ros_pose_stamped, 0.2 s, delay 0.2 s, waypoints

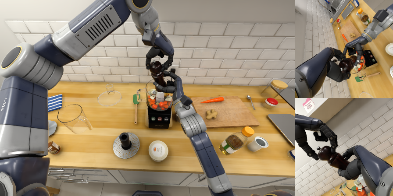R 541 -35 332, 59 81 -7, 78 -53 34, 35, tips 15 21 124, 23 71 125, 6 70 124, -10 43 56, -22 42 51. L 523 -17 406, 21 24 -95, -23 95 19, 41, tips 16 -17 124, 24 -72 125, 6 -74 125, -10 -43 56, -22 -42 50. Base. Head 2 46. Camera 115 3 656, 69 2 -72, 4 -100 0
right_pose: {position: {x: 0.5410, y: -0.0353, z: 0.3324}, orientation: {x: -0.586, y: -0.439, z: -0.651, w: 0.200}}
right_gripper: {position: 0.0349}
right_thumb: {thumb_x: 0.0153, thumb_y: 0.0207, thumb_z: 0.1241}
right_index: {index_x: 0.0229, index_y: 0.0708, index_z: 0.1253}
right_middle: {middle_x: 0.0059, middle_y: 0.0704, middle_z: 0.1243}
right_ring: {ring_x: -0.0102, ring_y: 0.0427, ring_z: 0.0555}
right_little: {little_x: -0.0220, little_y: 0.0418, little_z: 0.0509}
left_pose: {position: {x: 0.5232, y: -0.0175, z: 0.4060}, orientation: {x: -0.105, y: 0.981, z: 0.109, w: 0.121}}
left_gripper: {position: 0.0413}
left_thumb: {thumb_x: 0.0158, thumb_y: -0.0168, thumb_z: 0.1245}
left_index: {index_x: 0.0242, index_y: -0.0724, index_z: 0.1250}
left_middle: {middle_x: 0.0058, middle_y: -0.0737, middle_z: 0.1255}
left_ring: {ring_x: -0.0101, ring_y: -0.0433, ring_z: 0.0560}
left_little: {little_x: -0.0221, little_y: -0.0420, little_z: 0.0505}
base: {forward: 0.0000, left: 0.0000, turn_left: 0.000}
head: {pan: 0.035, tilt: 0.804}

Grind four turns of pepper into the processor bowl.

right_pose: {position: {x: 0.5409, y: -0.0352, z: 0.3331}, orientation: {x: -0.586, y: -0.438, z: -0.652, w: 0.199}}
right_gripper: {position: 0.0202}
right_thumb: {thumb_x: 0.0192, thumb_y: 0.0431, thumb_z: 0.1182}
right_index: {index_x: 0.0222, index_y: 0.0610, index_z: 0.1233}
right_middle: {middle_x: 0.0061, middle_y: 0.0613, middle_z: 0.1219}
right_ring: {ring_x: -0.0103, ring_y: 0.0430, ring_z: 0.0552}
right_little: {little_x: -0.0214, little_y: 0.0409, little_z: 0.0518}
left_pose: {position: {x: 0.5210, y: -0.0160, z: 0.4046}, orientation: {x: 0.321, y: 0.896, z: 0.138, w: 0.276}}
left_gripper: {position: 0.0261}
left_thumb: {thumb_x: 0.0163, thumb_y: -0.0378, thumb_z: 0.1201}
left_index: {index_x: 0.0229, index_y: -0.0624, index_z: 0.1231}
left_middle: {middle_x: 0.0055, middle_y: -0.0623, middle_z: 0.1221}
left_ring: {ring_x: -0.0102, ring_y: -0.0435, ring_z: 0.0559}
left_little: {little_x: -0.0217, little_y: -0.0421, little_z: 0.0504}
base: {forward: 0.0002, left: 0.0001, turn_left: 0.000}
head: {pan: 0.037, tilt: 0.804}
